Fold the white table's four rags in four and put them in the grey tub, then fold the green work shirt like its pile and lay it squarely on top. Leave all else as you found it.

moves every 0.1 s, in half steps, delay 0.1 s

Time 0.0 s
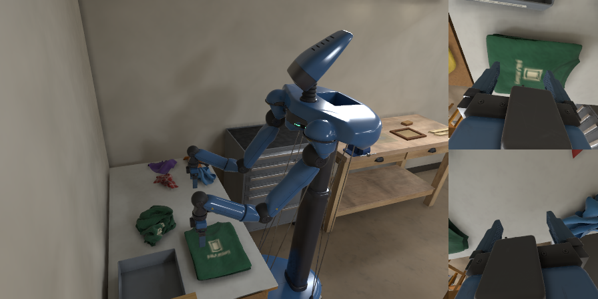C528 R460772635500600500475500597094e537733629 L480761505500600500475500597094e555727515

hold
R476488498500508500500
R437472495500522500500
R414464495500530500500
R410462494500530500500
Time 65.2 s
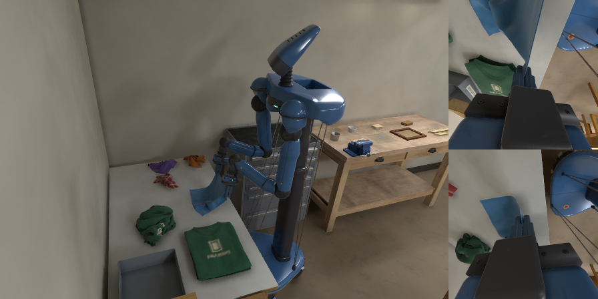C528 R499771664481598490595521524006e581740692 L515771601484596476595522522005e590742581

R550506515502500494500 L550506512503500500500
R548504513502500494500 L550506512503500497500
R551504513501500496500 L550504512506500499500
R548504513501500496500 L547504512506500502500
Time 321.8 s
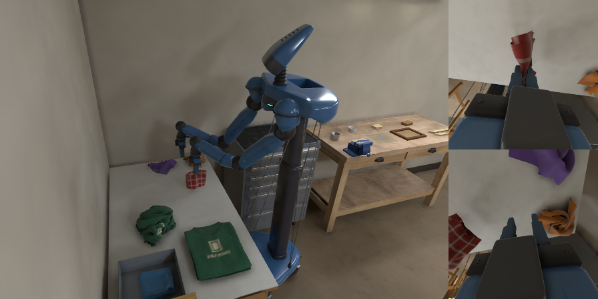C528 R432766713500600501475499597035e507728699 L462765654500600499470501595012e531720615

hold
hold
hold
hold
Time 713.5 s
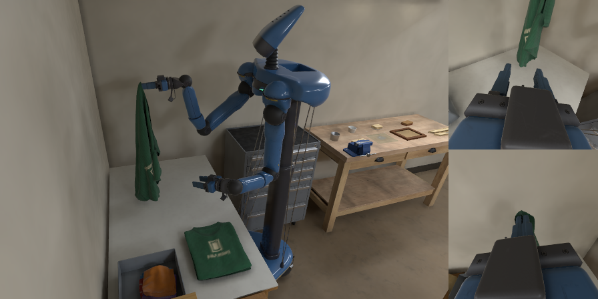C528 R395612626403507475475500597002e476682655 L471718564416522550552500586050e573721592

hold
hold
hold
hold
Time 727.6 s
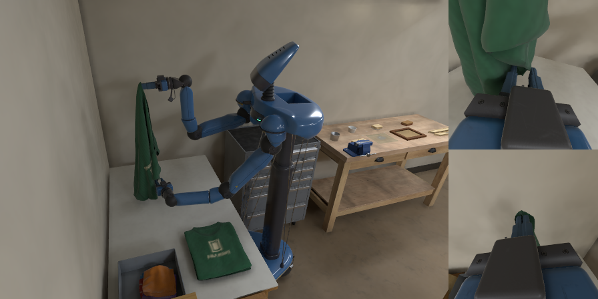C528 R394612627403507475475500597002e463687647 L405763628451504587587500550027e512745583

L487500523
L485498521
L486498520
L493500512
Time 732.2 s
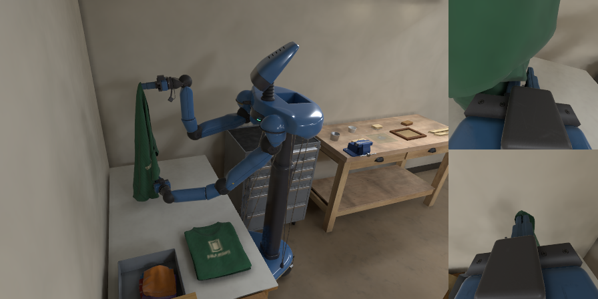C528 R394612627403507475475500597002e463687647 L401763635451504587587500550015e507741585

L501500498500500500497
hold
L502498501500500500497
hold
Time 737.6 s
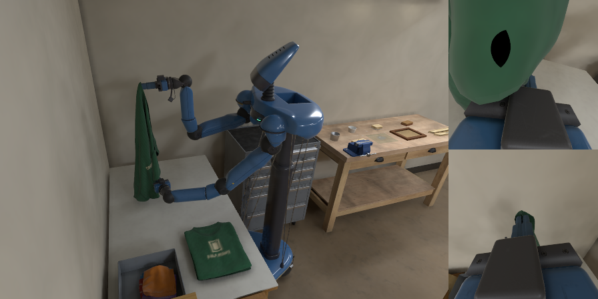C528 R394612627403507475475500597002e463687647 L401763635451504587587500550006e507741585

R488494565501502498500 L518480453493496499500
R485494578503500497500 L520472447490496500500
R485496578503500497500 L520468450492498501500
R485498578501502496500 L519466451493498499500
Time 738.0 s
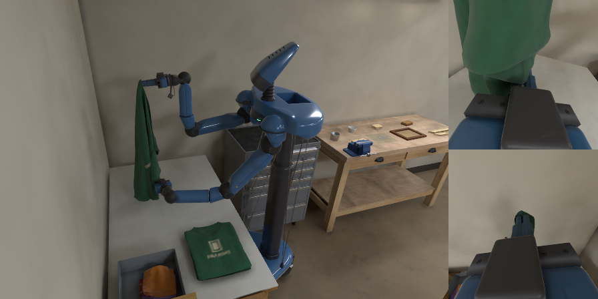C528 R392612640403509476476499597002e458686656 L404759625448509585586502552006e513746582

R485498576 L520466450491498498500
R485500576503502497500 L519462448490498500500
R487502577503502497500 L519460451492498501500
R487506577501500496500 L519454451492496501500
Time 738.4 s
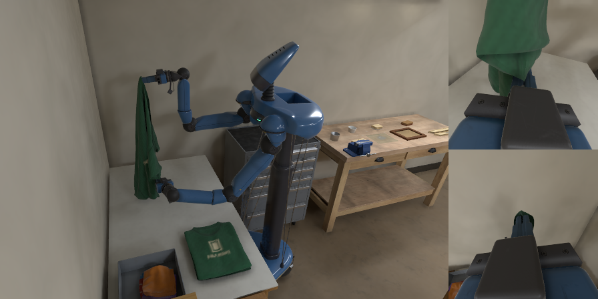C528 R388612656403513477477498597002e453684670 L408751614447515583585505553006e518749579

R488512578501500496500 L518450453491496498500
R488514578503502497500 L518446453491498498500
R488516575503502497500 L517442454490498500500
R489520568503502497500 L517442457490498500500
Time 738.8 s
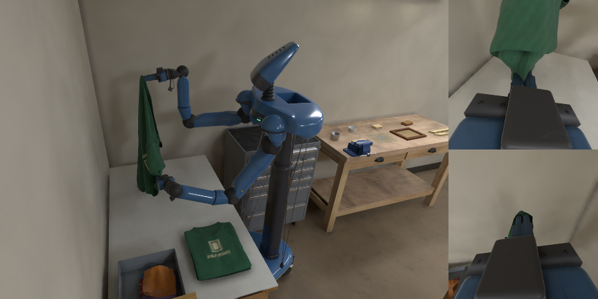C528 R385615674404516478478497597002e451684685 L412740603445522580583508555006e519749575

R490520566503502497500 L514440460490496500500
R491522565 L513436462490496500500
R491528562501500496500 L515434463490498500500
R491532559501502496500 L514430467490498500500
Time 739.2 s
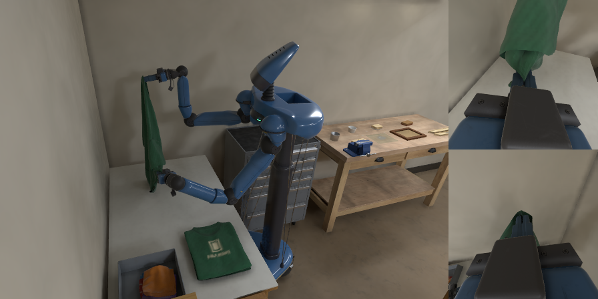C528 R382620688404518479478496598002e452687698 L415726594443528577582512556006e517747571

R493532556503502497500 L514430470491498498500
R494534552503502497500 L511430473491498498500
R494534549503502497500 L510430475490496500500
R493536546503500497500 L512428479490496500500
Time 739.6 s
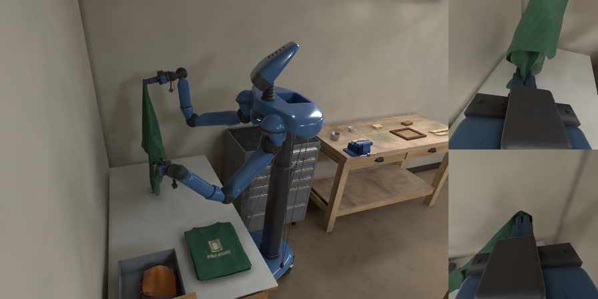C528 R380628700404522481479495598002e454692707 L418711587441535573581516557006e512742566

R495538545501500496500 L512426482493498499500
R496540540501502496500 L510424485493498499500
R498540537503502497500 L509424486491498498500
R498538532503502497500 L508426491490498500500
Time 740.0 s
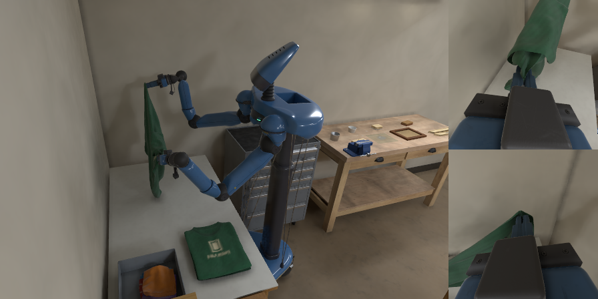C528 R379636710405525482480494598002e457698714 L420695584440540569579519558006e505734562

R499540530 L507424495490498500500
R499542527503502497500 L506424499493496499500
R500542526 L504424501493496499500
R500542523501500496500 L504424501490498500500
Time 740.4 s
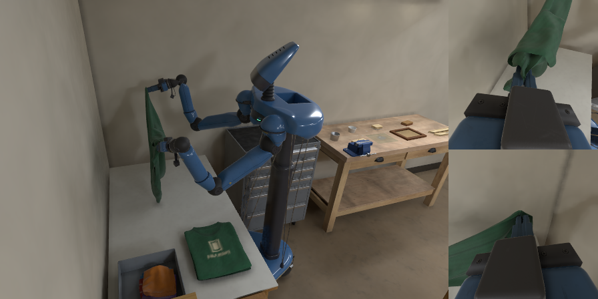C528 R378646716405527483481493598002e460704717 L421678583438545565578522559006e496722559

R502542520501500496500 L504424501490498500500
R502542517503502497500 L505424504493496499500
R501538514503502497500 L503428505493496499500
R501524508 L503456503
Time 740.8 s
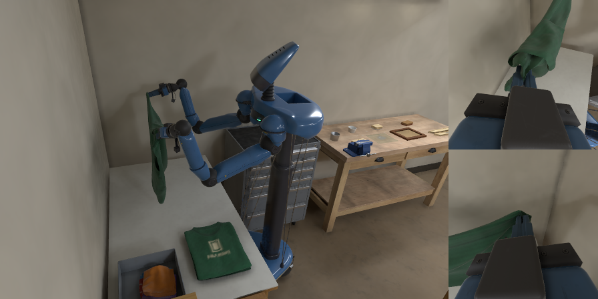C528 R378655720406530484481492598002e463710719 L422662583437549560577526559006e489708558

L503486500
L501498498
R501498498
hold
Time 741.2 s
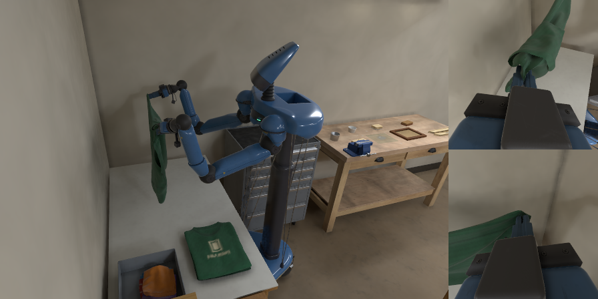C528 R378657721406531484481492598002e464712719 L422658583437550559577527559006e487703558

L502500501
hold
hold
R503498500
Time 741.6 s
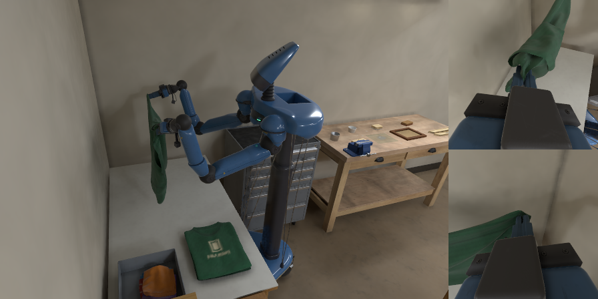C528 R379658721406531484481492598002e464712719 L422658584437550559577527559006e487703558

hold
hold
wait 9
B499500500
B493500500
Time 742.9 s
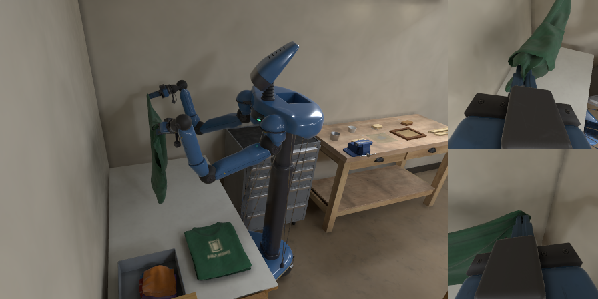C528 R379658721406531484481492598002e464712719 L422658584437550559577527559006e487703558

B482500500
B471501500
B462501500
B453501500
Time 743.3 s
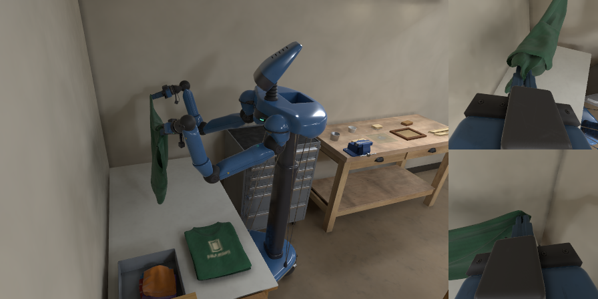C528 R386659723406531484481492598002e471712721 L429659585437551559577526559006e494703560

B445501500
B440502500
B437502500
B435502500
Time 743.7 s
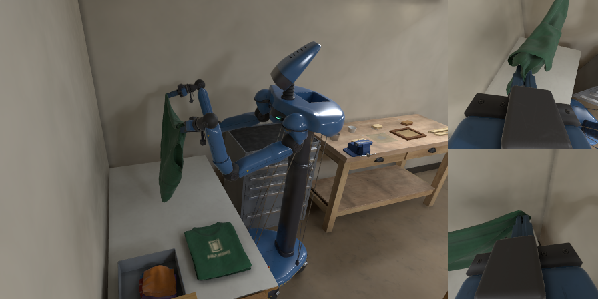C528 R412658729406531484481492598002e494712726 L455658591437550559577527559006e516703565

B435501500
B437501500
B441501500
B446502500
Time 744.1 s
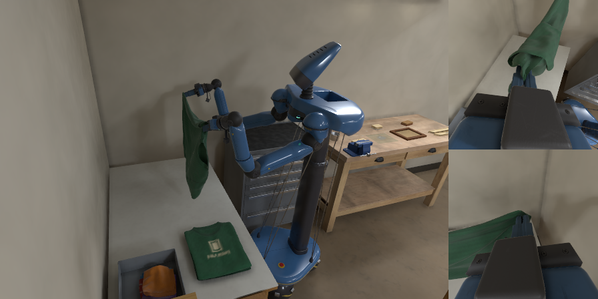C528 R440657735406531484481492598002e522712732 L483658598437550559576527559007e544703571

R496502499 B453502500
B462501500
B472500500
B483500500
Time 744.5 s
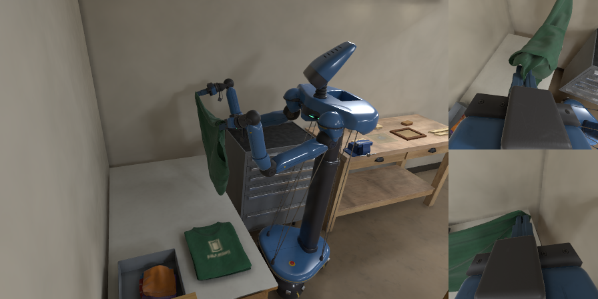C528 R460657739406531484481492598002e543712737 L503658602437550559576527559006e565703576

hold
hold
hold
hold
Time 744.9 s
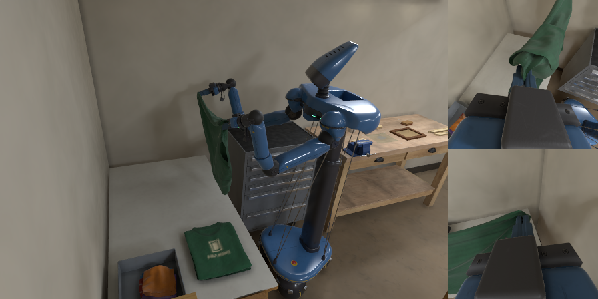C528 R461658740406531484481492598002e547712738 L504658603437550559577527559006e569703577

hold
hold
hold
hold
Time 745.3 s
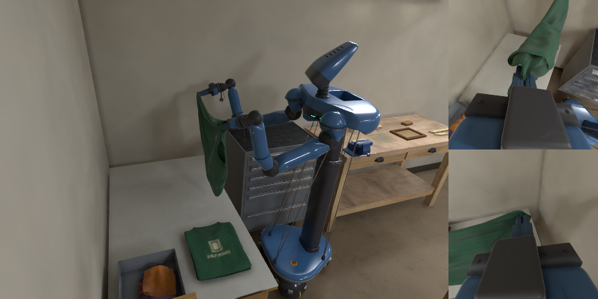C528 R462657740406531484481492598002e547712738 L505658602437550559576527559006e569703577

hold
hold
hold
hold
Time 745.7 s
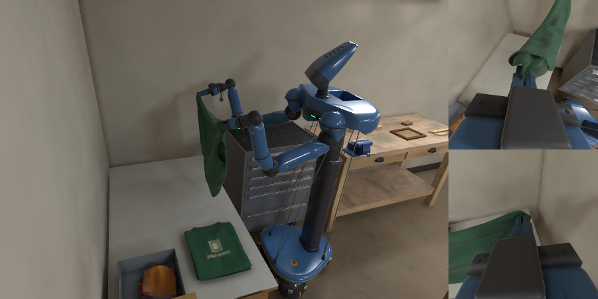C528 R461658740406531484481492598002e547712738 L504658602437550559577526559007e569703577

hold
hold
hold
hold
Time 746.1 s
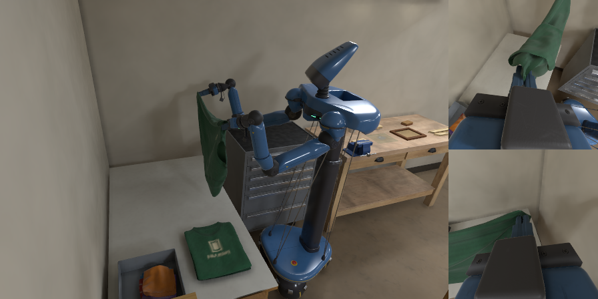C528 R461657740406531484481492598002e547712738 L505658602437550559577527559006e569703577

hold
hold
hold
hold
hold
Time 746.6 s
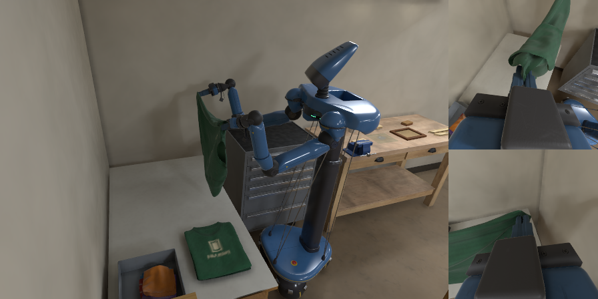C528 R461658740406531484481492598002e547712738 L504658602437550559577527559007e569703577

hold
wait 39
Re504500498 L502500501e504500501
R502500501e508498496 Le507500503
Re512496494 L503500500e510498503
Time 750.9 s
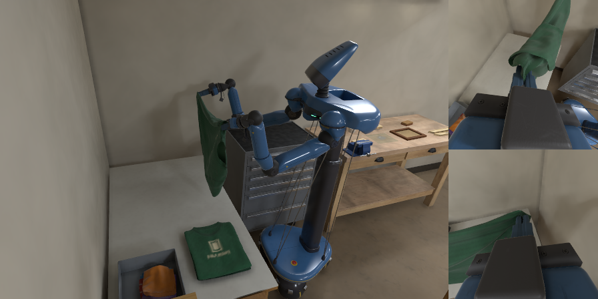C528 R461657740406531484481492598002e547712738 L504658603437550559577527559007e569703577

Re515496494 Le510496503
Re515494494 L501500498e513496503
Re516492493 Le515494504
Re516492493 Le513494506
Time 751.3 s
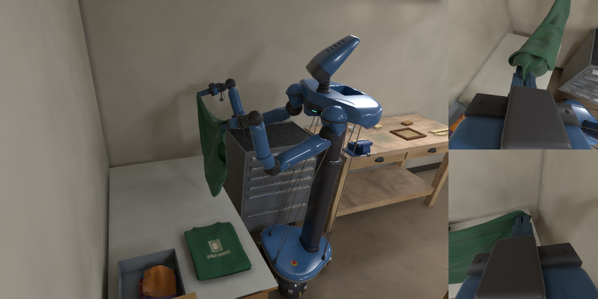C528 R461658740406531484481492598002e550711737 L504658602437550559577527559007e572702578

Re515492494 Le512494504
R501500498e512492494 L502498501e510494503
R501496498e508492496 Le507494503
Re504496498
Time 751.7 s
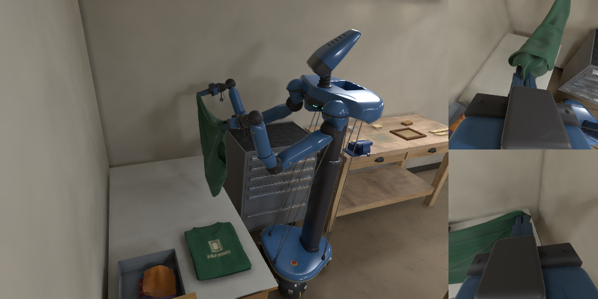C528 R461658740406531484481492598002e553709736 L504658603437550559577527559007e574701579

L501498498
hold
hold
hold
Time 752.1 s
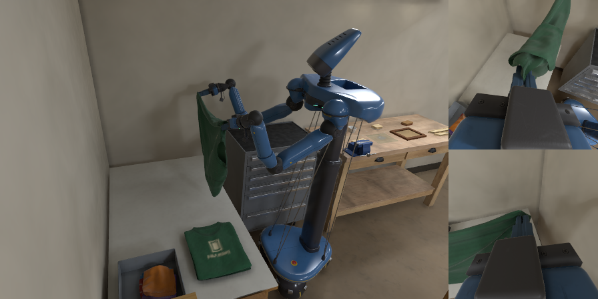C528 R461658740406531484481492598002e554709736 L504658602437550559577527559007e575700579

R502498501
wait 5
R527496514 L528500513512504502500
R553492530 L557504525522508502500
R562490538 L567506531523510503500
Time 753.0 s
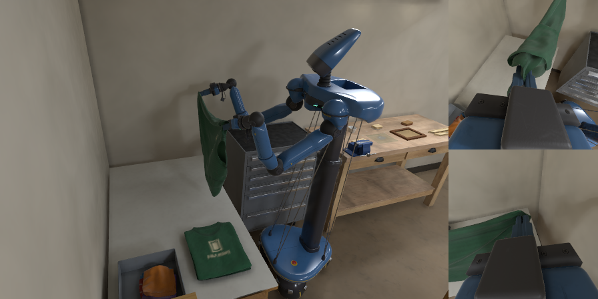C528 R465657742406531484481492598002e554709737 L508659604438546563577524559007e576702579

R562494538 L567508531525510505500
R558498534 L564512529523510503500
R554500531 L561516529522510502500
R554508531 L563522528519508502500
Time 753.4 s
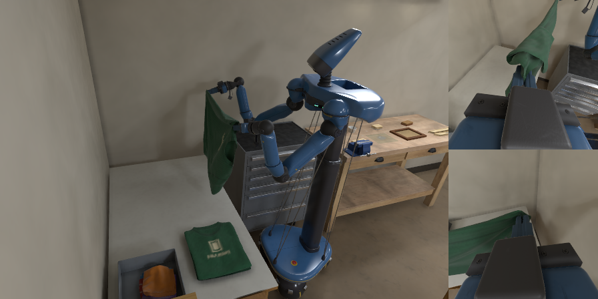C528 R478656750406531484481492598002e560712743 L522661611441533574581516557006e585714579

R556514530 L564528526514506501500
R550518527 L557532525512506502500
R538524523 L545536521512506502500
R521532515502500494500 L527544511504504501500
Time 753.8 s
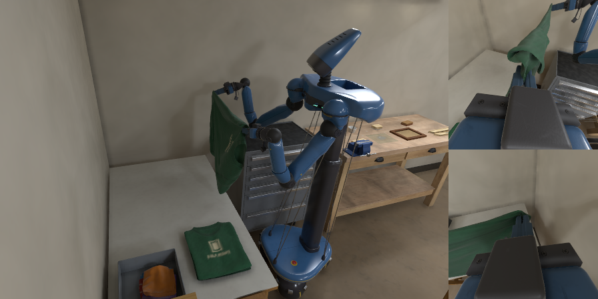C528 R489660756406531484481492598002e567716749 L535668617444524579583511555006e596725582

R508540506503500487500 L509552505496502499500
R500550503504500485500 L502558501493500497500
R497558503505500484500 L502564501493498497500
R502566504505500484500 L504568501491500498500
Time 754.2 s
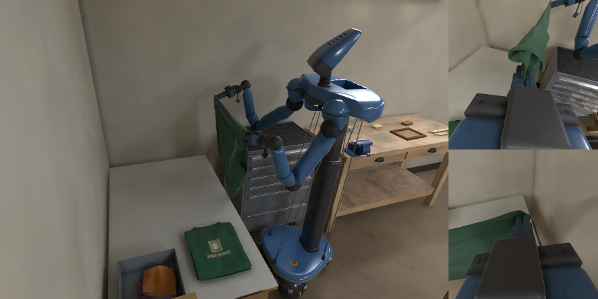C528 R491670758409539485480491598002e570719748 L537680618445526579583512554007e605733586

R505570504504500485500 L504570501491500498500
R505574504504500485500 L504572501491498498500
R503576503504500485500 L503574500491498498500
R503576503504500485500 L500574500491498498500
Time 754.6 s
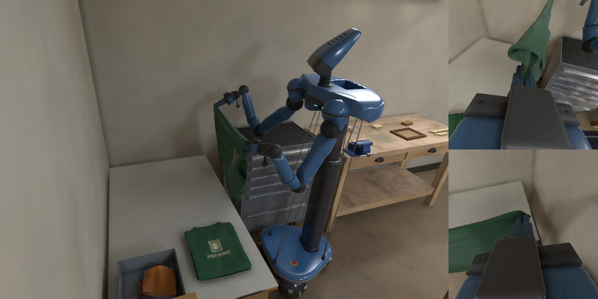C528 R491686759415550486479490597002e574725744 L538696618445532577583514554007e615739591

R503574500505500484500 L500572500490498497500
R503570500505500484500 L502570501485500496500
R502570501505502484500 L501570498483498496500
R502568501505500484500 L500570497478498495500
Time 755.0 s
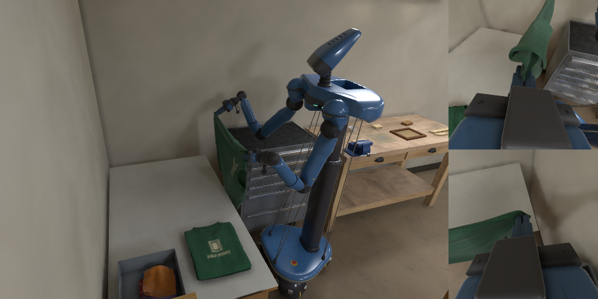C528 R492702759421560488477489597002e579730740 L538712618445541573583517553007e623743595

R500566500505500484500 L498568499475498495500
R498566499505500484500 L498568499474498497500
R497566500507500482500 L498568499474498497500
R496568499507500482500 L498568496473496496500
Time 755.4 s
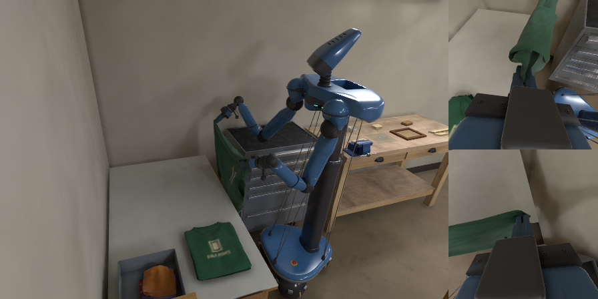C528 R491718759430570491476488596002e581733736 L537728618445555563583524551007e629745599

R496568499505500484500 L498568496473496496500
R496568499505500484500 L497568497473498496500
R494566498505500484500 L495566496474498497500
R491568498505500484500 L495566496475496495500
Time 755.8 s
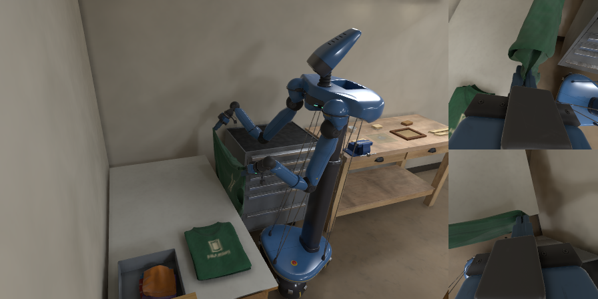C528 R490733758440579494474487596002e582734732 L536743617446568549583532546006e633746602

R494564498505500484500 L495560496475496495500
R497538497505500491500 L497538497484498497500
hold
hold
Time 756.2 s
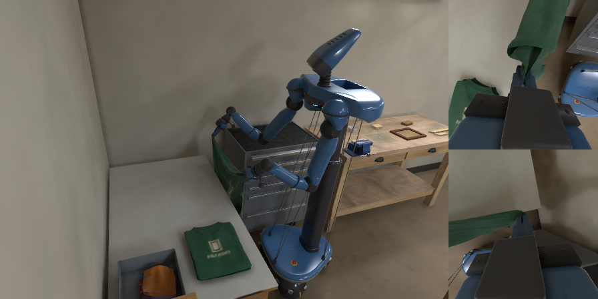C528 R489744758447585496472487595002e582735730 L535754617447576538583536543007e637747604

hold
hold
hold
hold
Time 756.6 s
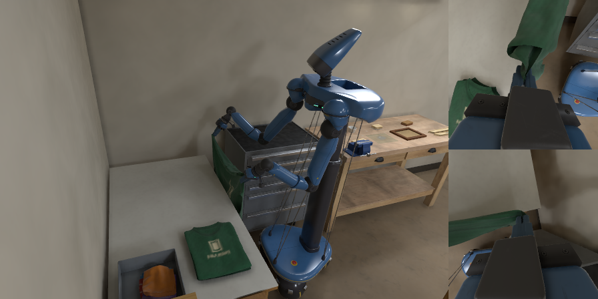C528 R489744758447585497472486595002e582735730 L535753617447576538583536543007e637747604

hold
hold
hold
hold
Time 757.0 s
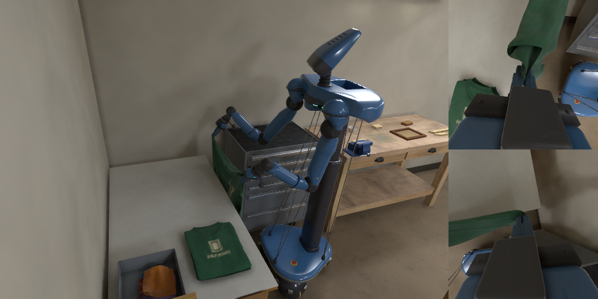C528 R489744758447585497472487595002e582735730 L535753617447576538583536543007e637747604

hold
hold
hold
hold
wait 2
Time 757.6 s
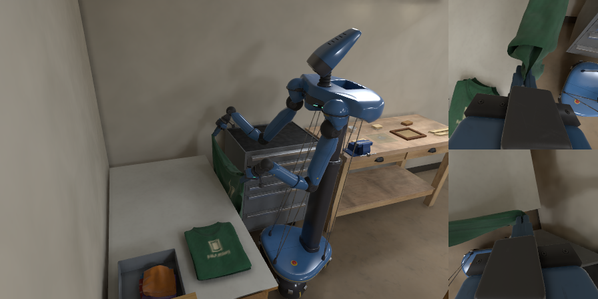C528 R489744758447585497472487595002e582735730 L535753617447576538583536543007e637746604

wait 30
B501500500
B504500500
B507500500
B511500500
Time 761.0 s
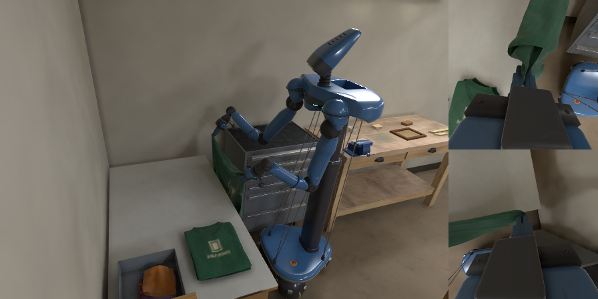C528 R488744758447585496472486595002e581735730 L535753617447576538582536543007e636746603

B515500500
B519500500
B522499500
B525499500
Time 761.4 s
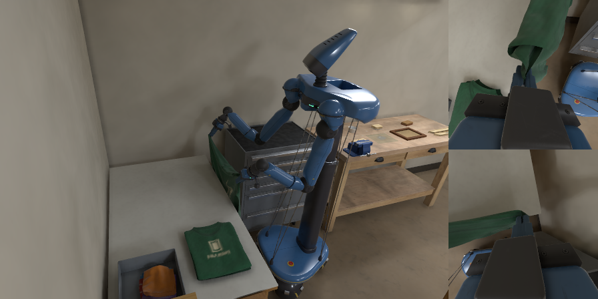C528 R481744756447585497472486595002e575735728 L527753615447576538582536543007e630747602

R499500502 L500500500 B528500500
B530500500
B532500500
B534499501
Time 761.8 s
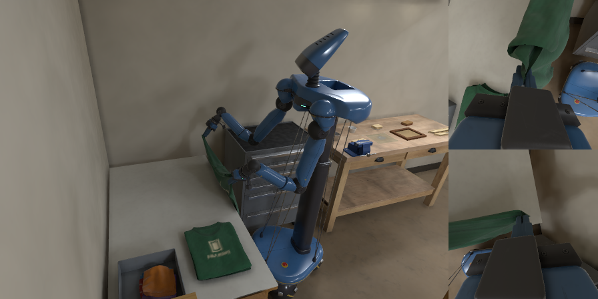C528 R469744753447585496472487595002e563735726 L515753612447576538583536543007e618747599

B536499501
B537499500
B538500500
B538500500
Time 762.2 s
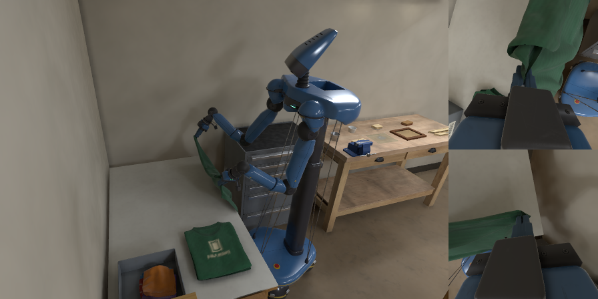C528 R453744749447585496472487595002e548735722 L500753608447576538582536543007e603747596

B538500500
B538499500
B537499500
B535500500
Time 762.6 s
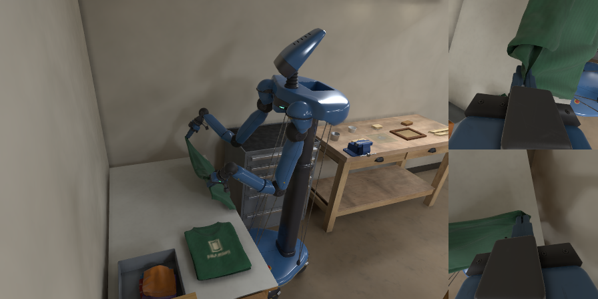C528 R436744745447585497472486595002e532735718 L483754604447576538582536543007e586747591

B533500500
B532499500
B530499501
B527500501
